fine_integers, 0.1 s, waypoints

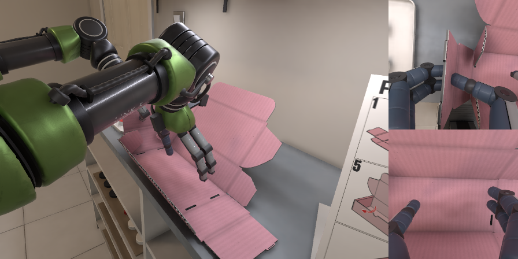R 521 -1 49, 28 -4 -96, 10 -99 7, 106, tips 0 -62 146, 12 60 146, -12 61 147. L 514 194 70, 40 -5 -91, -1 -100 5, 0, tips 0 4 127, 12 -12 129, -12 -9 130. Base. Camera 277 -332 313, 56 71 -42, 80 -60 5
52100,-106,4900,30522,1709,4258,10552,0,-6195,14551,1151,6049,14646,-1152,6085,14677,51383,19356,7036,30210,-14,6359,0,0,388,12740,1151,-1160,12936,-1151,-879,12991,0,0,0

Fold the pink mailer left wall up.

52890,3060,5496,30517,1582,4239,10508,0,-6106,14613,1152,6087,14639,-1152,6060,14668,52339,22545,7007,30191,-125,6328,0,0,-777,11812,1152,-298,12495,-1152,345,12228,-2,-15,-9
